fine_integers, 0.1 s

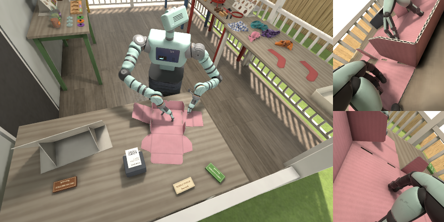R 526 68 813, 1 1 -100, 40 92 1, 81, tips 12 -9 104, 17 87 105, 3 89 104. L 438 237 808, 11 -4 -99, -95 30 -12, 28, tips 13 -11 91, 13 -67 91, 5 -36 62. Base. Camera 1263 75 1839, -61 -2 -79, -12 99 7
52580,6767,81258,6403,30676,149,8060,1223,-887,10373,1736,8718,10487,341,8922,10369,43825,23688,80801,-18104,24822,-1514,2787,1324,-1138,9056,1297,-6736,9134,513,-3634,6219,0,0,0

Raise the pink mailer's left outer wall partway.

52541,6594,80373,6414,30790,-289,8060,1230,-895,10394,1740,8858,10499,352,8946,10505,44084,23645,80308,-18111,24833,-1510,2819,1328,-1146,9055,1318,-6773,9127,544,-3720,6271,5,5,-2
